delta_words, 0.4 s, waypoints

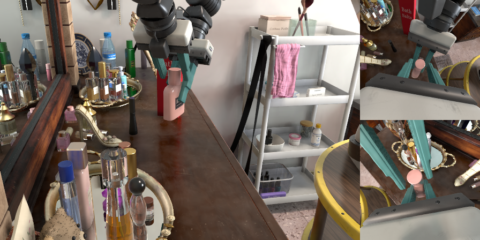R -8 267 762, -26 82 -52, -89 0 45, 25. L -10 207 753, 18 80 57, 96 0 -29, 45. Camera 1305, 0 40 92, 100 -1 0

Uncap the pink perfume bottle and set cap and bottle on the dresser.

R up 1 tipaway 0 close 25 L down 2 away 2 tipaway 0 close 40
